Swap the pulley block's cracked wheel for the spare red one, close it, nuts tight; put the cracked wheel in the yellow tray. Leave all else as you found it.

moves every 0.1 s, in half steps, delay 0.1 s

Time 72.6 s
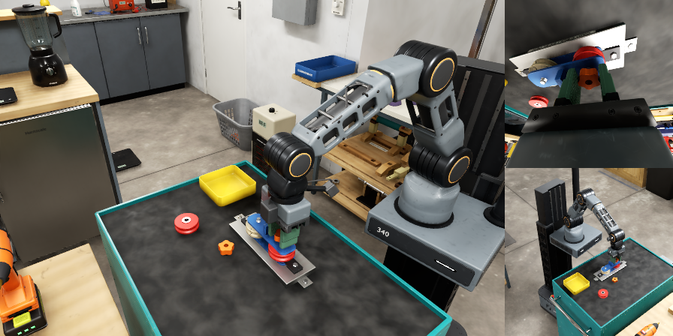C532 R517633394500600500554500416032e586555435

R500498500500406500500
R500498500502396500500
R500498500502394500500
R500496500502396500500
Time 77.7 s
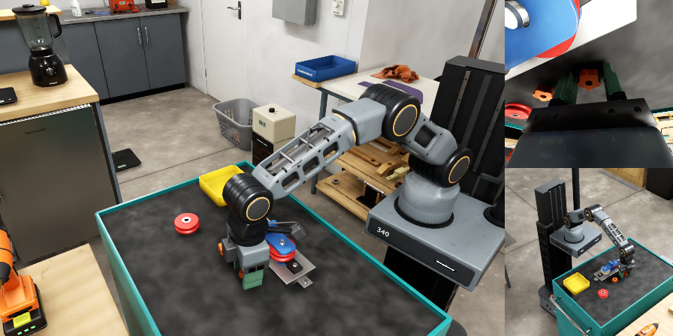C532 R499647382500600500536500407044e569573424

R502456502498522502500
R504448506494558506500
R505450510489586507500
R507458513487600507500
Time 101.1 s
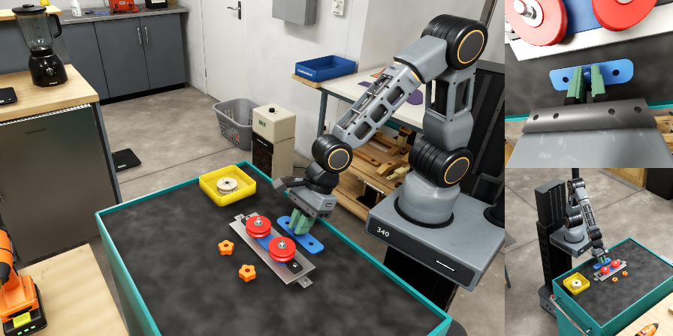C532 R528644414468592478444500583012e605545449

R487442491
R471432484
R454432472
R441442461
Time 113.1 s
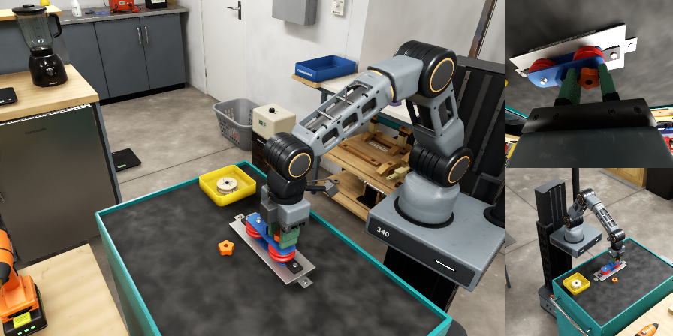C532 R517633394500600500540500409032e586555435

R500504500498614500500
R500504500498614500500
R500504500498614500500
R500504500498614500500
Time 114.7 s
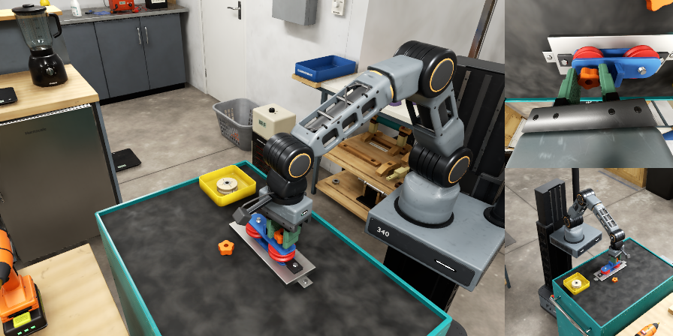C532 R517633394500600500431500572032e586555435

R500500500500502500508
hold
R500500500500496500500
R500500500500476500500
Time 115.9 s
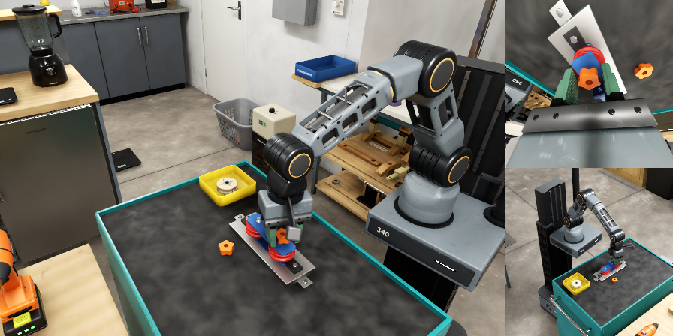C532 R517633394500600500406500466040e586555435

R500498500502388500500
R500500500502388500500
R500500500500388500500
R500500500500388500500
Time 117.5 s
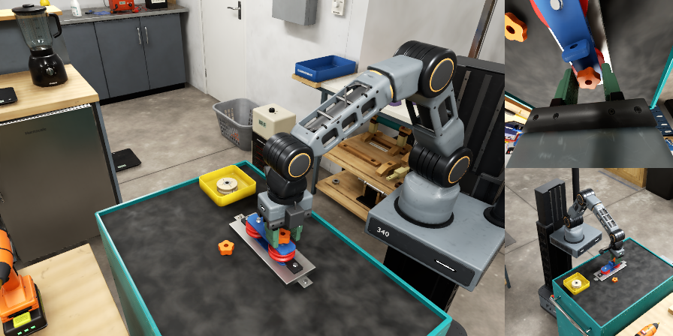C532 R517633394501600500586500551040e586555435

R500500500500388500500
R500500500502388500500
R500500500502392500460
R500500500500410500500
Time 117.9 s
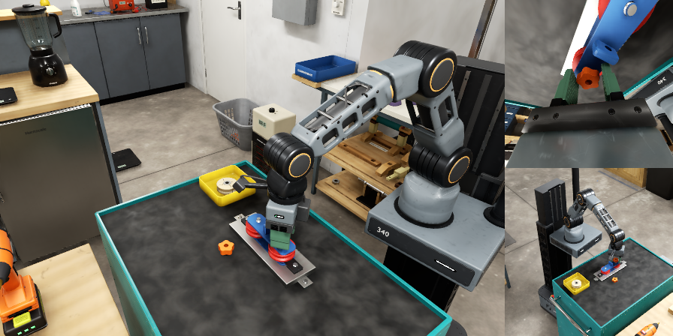C532 R517633394500600500520500598040e586555435

R500500500500436500500
R500500500500466500500
R500500500500488500500
hold
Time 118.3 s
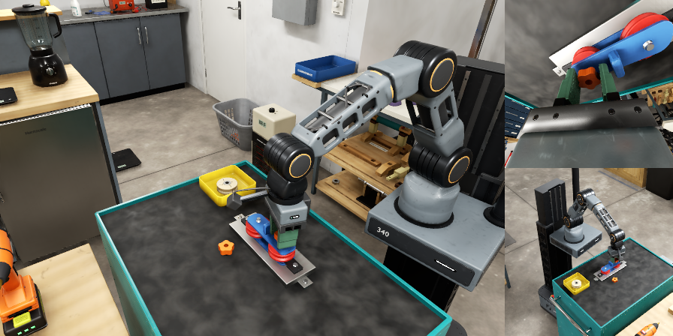C532 R517633394500600500471500596033e586555435

hold
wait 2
R500500500500524500500
R500500500500550500500
R500500500500578500500
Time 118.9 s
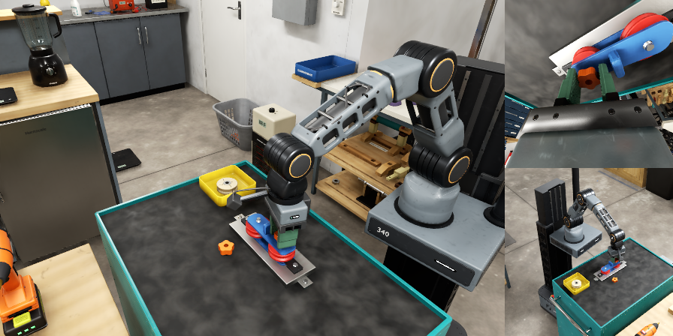C532 R517633394500600500476500597032e586555435

R500500500498600500500
R500500500498610500500
R500500500498612500500
R500500500498612500500
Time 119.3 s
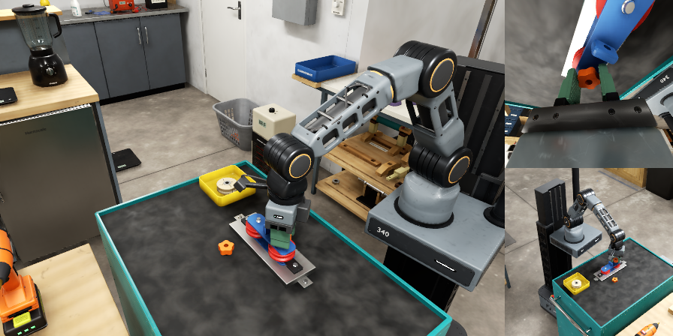C532 R517633394500600501543499590032e586555435

R500500502498612500500
R500500502498612500500
R500500502498612500500
R500500502498614500500
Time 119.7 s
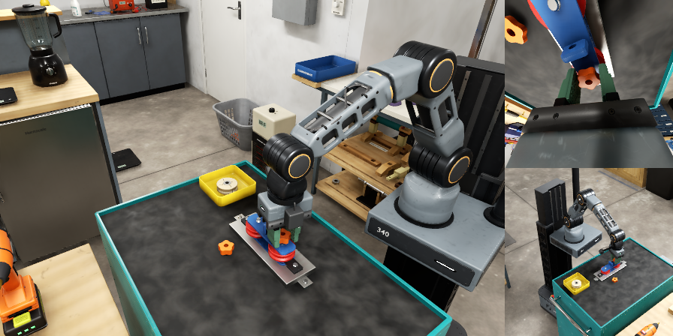C532 R517633394501600500595499530032e586555435

R500500502500614500500
R500500502500612500500
R500500502500612500500
R500500502500612500500
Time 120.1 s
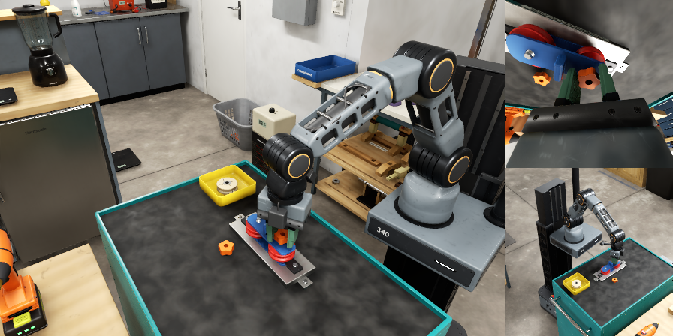C532 R517633394500600500586500449032e586555435

R500500502500612500500
R500500500500612500500
R500500500500612500500
R500500500500612500500
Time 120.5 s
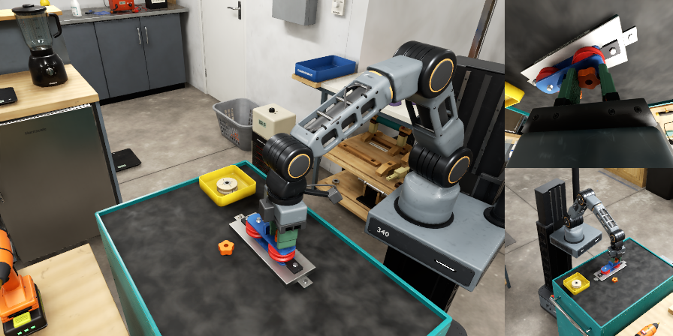C532 R517633394500600500520500402032e586555435

R500500500500612500500
R500500500498612502500
R500500500498614502500
R500500500500614500500
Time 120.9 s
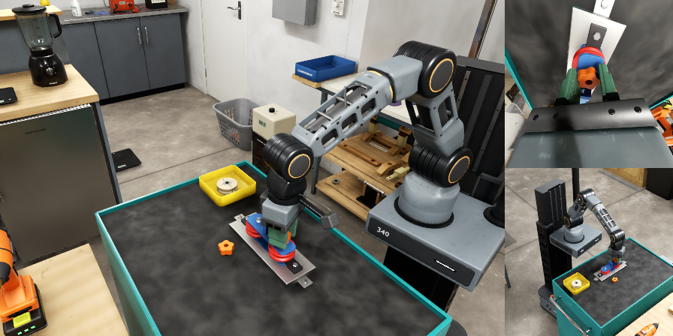C532 R517633394500600500441500419032e586555435

R500500500498612500500
R500500500498612502500
R500500500500612500500
R500500500500612500500
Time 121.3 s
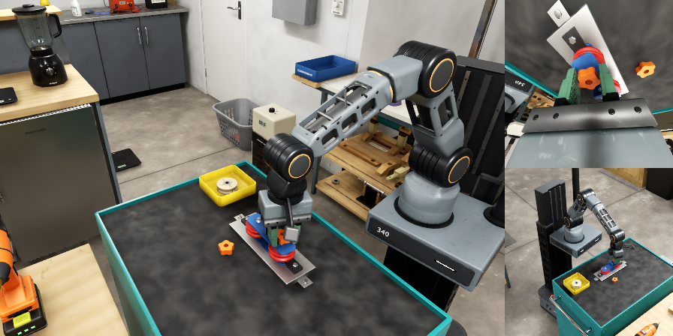C532 R517633394500600500401500489032e586555435

R500500500500608502510
R500500500500590500508
R500500500498564500500
R500500500500536502500
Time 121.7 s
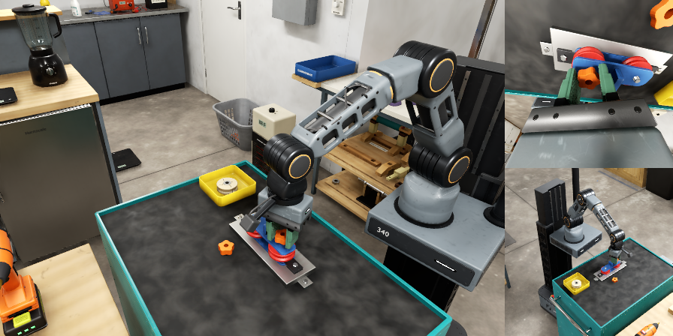C532 R517633394500600500421500561032e586555435

hold
hold
hold
hold
hold
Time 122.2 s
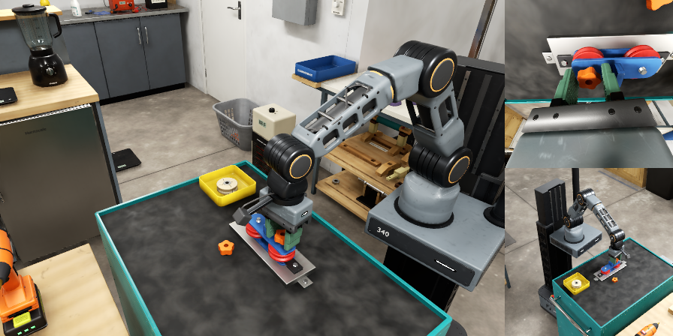C532 R517633394500600500431499573040e586555435

R500500500500476500500
R500500500500450500500
R500498500500422500500
R500498500500400500500
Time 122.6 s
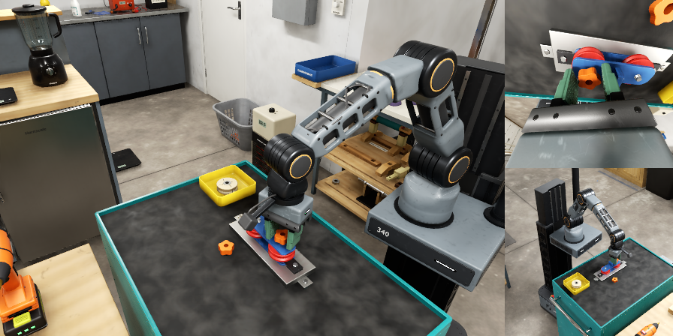C532 R517633394500600500415499553040e586555435

R500500500500390500500
R500500500502388500500
R500500500502388500500
R500500500500388500500
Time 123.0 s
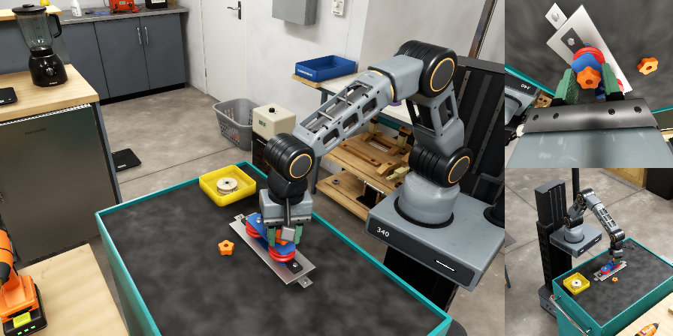C532 R517633394500600500403500476040e586555435

R500500500500388500500
R498500500500388500500
R500500500502388500500
R500500500502388500500
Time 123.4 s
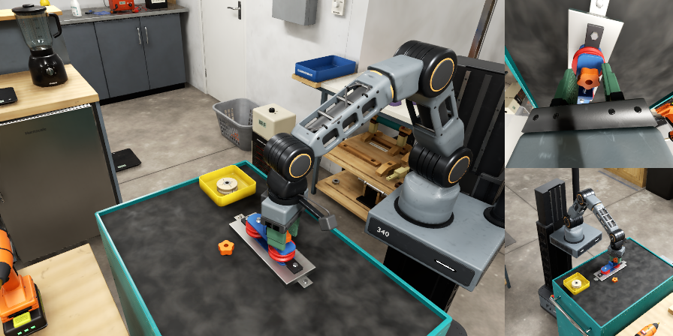C532 R517633394500600500453500412040e586555435

R500500500500388500500
R500500500500388500500
R500500502500388500500
R500500500502388500500
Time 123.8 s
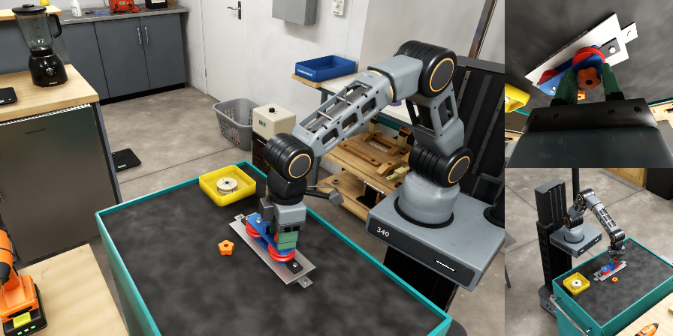C532 R517633394500600500533500406040e586555435

R500500500502388500500
R500500500500386500500
R500500500500388500500
R500500500500388500500
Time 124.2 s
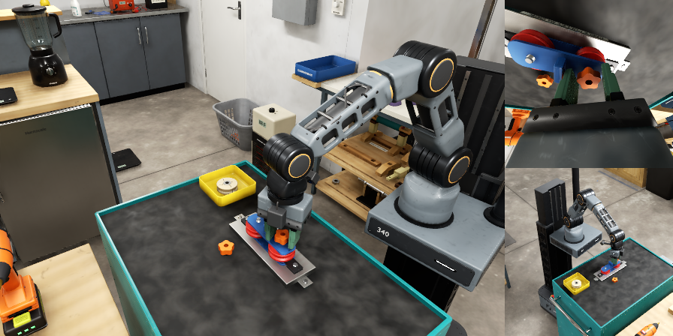C532 R517633394500600500592500462040e586555435

R500500500500388500500
R500500500500388500500
R500500500502388502500
R500500500502388502500
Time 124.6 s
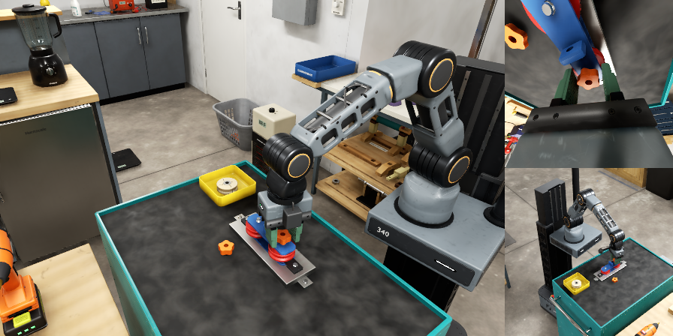C532 R517633394501600500591500542040e586555435

R500500500500388500500
R500500500500388500500
R500500500500388500500
R500500500500392500460
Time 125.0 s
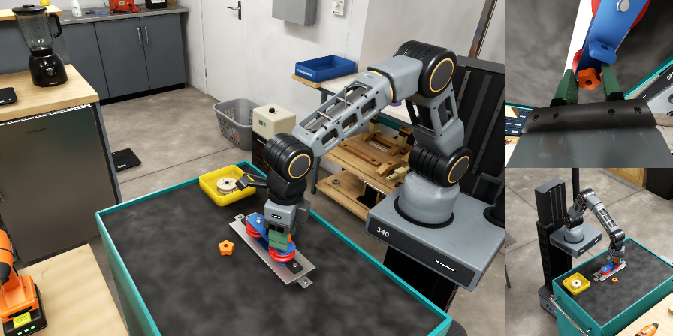C532 R517633394500600500530500595040e586555435

R500500500500410500500
R500500500500436500500
R500500500500466500500
R500500500500488500500
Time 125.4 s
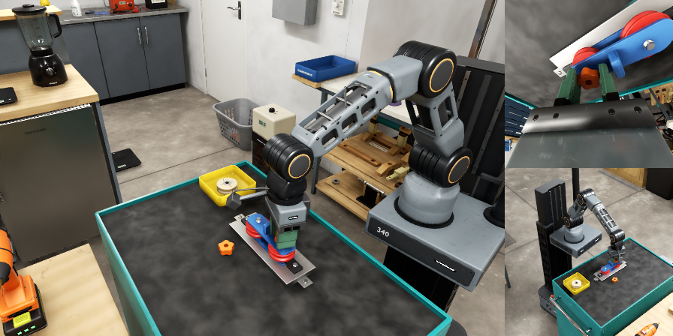C532 R517633394500600500472500596032e586555435

hold
hold
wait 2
R500500500500524500500
R500500500500550500500
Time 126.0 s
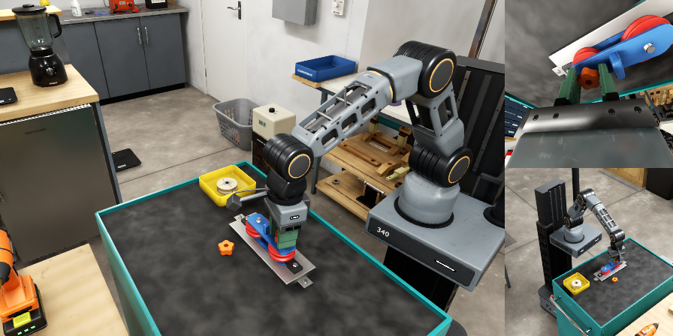C532 R517633394500600500472500596032e586555435

R500500500500578500500
R500500500500600500500
R500500500500610500500
R500500500500612500500
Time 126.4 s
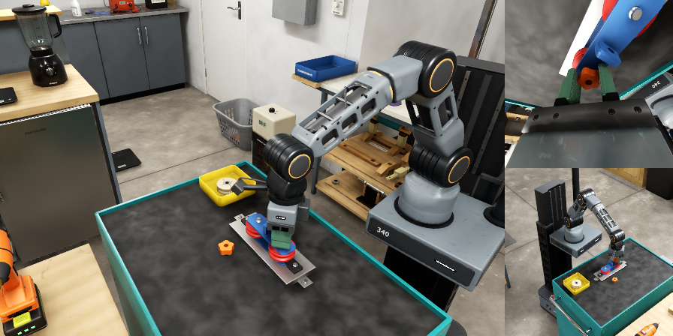C532 R517633394500600500533500594032e586555435

R500500500500612500500
R500500500500612500500
R500500500498612500500
R500500500498612500500
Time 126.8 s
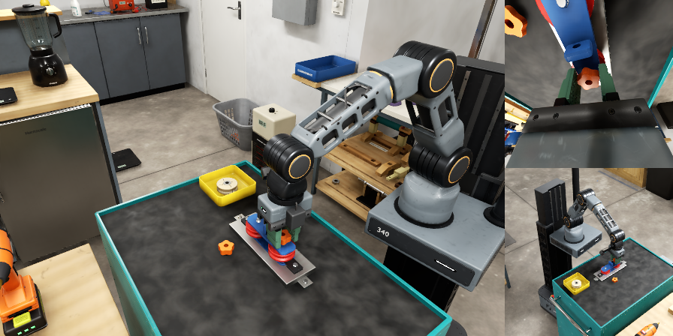C532 R517633394500600500592500539032e586555435

R500500500498612500500
R500500500498612500500
R500500500498614500500
R500500500498614500500
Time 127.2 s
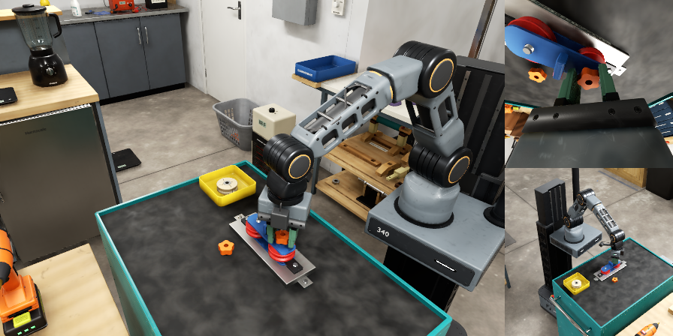C532 R517633394500600500591500459032e586555435

R500500500498612500500
R500500500498612500500
R500500500498612500500
R500500500498612500500
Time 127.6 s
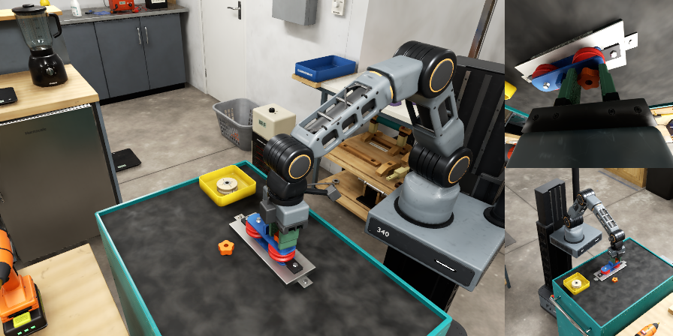C532 R517634394500600500530500405032e586555435

R500500500498612500500
R500500500498612500500
R500500500498612500500
R500500500498614502500
